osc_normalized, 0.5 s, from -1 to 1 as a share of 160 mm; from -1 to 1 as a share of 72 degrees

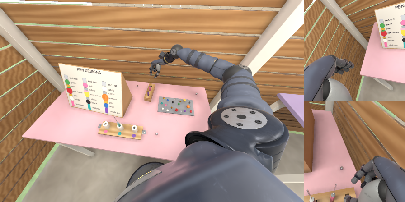R 596 -382 173, -5 33 -94, 99 15 0, 15, tips 15 25 124, 15 68 126, 6 44 74, -10 40 66, -21 39 59. L 445 354 442, 0 0 -100, -100 0 0, 96, tips 15 12 123, 21 -106 124, 4 -106 125, -13 -107 122, -28 -104 102. Base. Head -34 52. Camera 113 -42 625, 51 -35 -79, -56 -83 0

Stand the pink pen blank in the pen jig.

[-0.016, 0.127, -0.362, 0.000, 0.000, 0.000, 0.68, 0.000, 0.000, 0.000, 0.000, 0.000, 0.000, 0.000, 0.000, 0.000, 0.000, 0.000, 0.000, 0.000, 0.000, 0.000, 0.000, 0.000, 0.000, 0.000, 0.000, 0.000, -1.00, 0.000, 0.000, 0.000, 0.000, 0.000, 0.000, 0.000, 0.000, 0.000, 0.000, 0.000, 0.000, 0.000, 0.000, 0.000, 0.000, 0.000, 0.000, 0.000, 0.000]
